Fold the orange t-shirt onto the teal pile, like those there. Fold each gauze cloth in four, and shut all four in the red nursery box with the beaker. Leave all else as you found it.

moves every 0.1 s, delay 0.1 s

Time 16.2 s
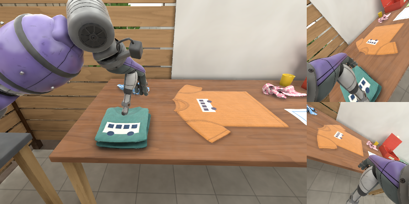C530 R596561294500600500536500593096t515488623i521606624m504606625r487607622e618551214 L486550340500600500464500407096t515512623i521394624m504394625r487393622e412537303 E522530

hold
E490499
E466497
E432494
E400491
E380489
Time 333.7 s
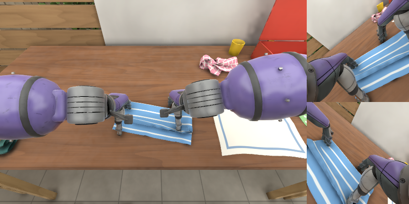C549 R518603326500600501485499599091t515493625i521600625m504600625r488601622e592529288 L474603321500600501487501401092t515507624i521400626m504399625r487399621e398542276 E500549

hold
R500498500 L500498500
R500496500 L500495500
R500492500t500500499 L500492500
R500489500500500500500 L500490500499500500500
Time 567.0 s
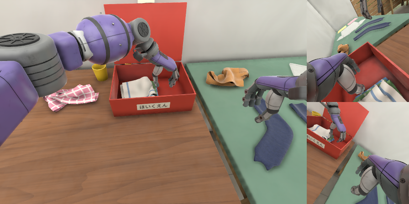C546 R568575315500600500495500600039t515519625i521574625m504574625r487575621e622520236 L510592365497600500401497488040t515481624i521426625m504425626r488425622e444535306 E509546

L501487500500500498500e498492501
L501485500
L500485500
L499486500
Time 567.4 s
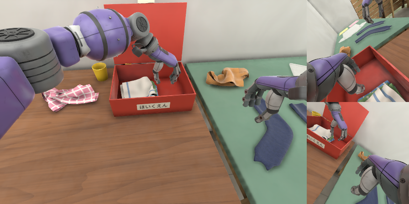C546 R568575315500600500495500600039t515519625i521574625m504574625r487575621e622520236 L511587365500600500401500489040t515481624i521426625m504425626r488425622e444533306 E509546

L498486500
L497484500
L497483500
L496483499
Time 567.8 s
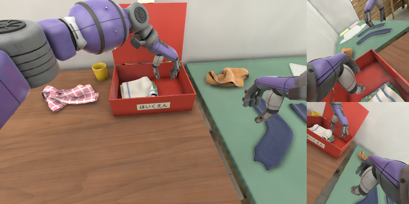C546 R568575315500600500495500600039t515519625i521574625m504574625r487575621e622520236 L510582365500600500401500488040t515481624i521426625m504425626r488425622e443530306 E509546

L495483499
L495486500
L496491500
L498495500
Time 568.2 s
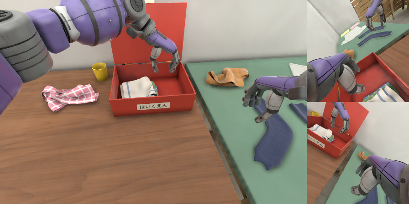C546 R568575315500600500495500600039t515519625i521574625m504574625r487575621e622520236 L508574365500600500401500488040t515481624i521426625m504425626r488425622e441527306 E509546

hold
hold
hold
L495501501500500501500
L488501501500500504500e498493500
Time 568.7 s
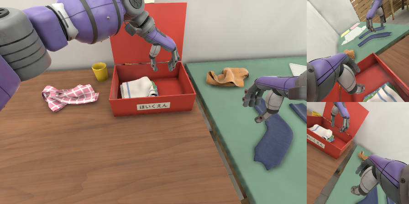C546 R568575315500600500495500600039t515519625i521574625m504574625r487575621e622520236 L508573365500600500401500488040t515481624i521426625m504425626r488425622e440526306 E509546

L480502503499500507500
L476503503499500508500
L475506503499500508500
L476505503499500508500
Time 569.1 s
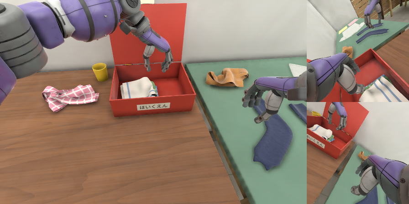C546 R568575315500600500495500600039t515519625i521574625m504574625r487575621e622521236 L500574366492600499401492488040t515481624i521426625m504425626r488425622e439524306 E509546

L478505504499500508500
L480506504500500507500
L483507503500500505500
L484508502500500504500
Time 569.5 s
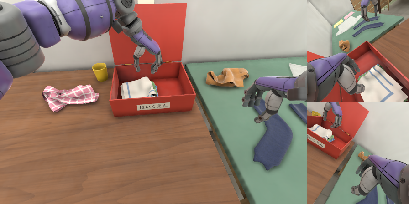C546 R568575315500600500495500600039t515519625i521574625m504574625r487575621e622521236 L492576367482598498402482489040t515481624i521426625m504425626r488425622e439524306 E509546

L488508502499500503500
L491508502500500503500
L494509501
L496510501
